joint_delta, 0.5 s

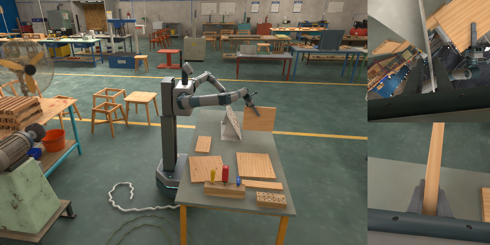R joints 109 30 -105 98 -108 71 -106, 761 -136 254, 57 -1 -82, -2 -100 0, 18. L joints 99 74 -121 123 6 32 34, 484 170 220, 14 -98 -15, 86 5 51, 23. Torso joints 625. Base. Camera 434 -2355 1220, -15 89 -44, 99 16 -1

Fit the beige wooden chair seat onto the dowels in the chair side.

R502501501504497501503482 L498499501500500500499494 B500500500
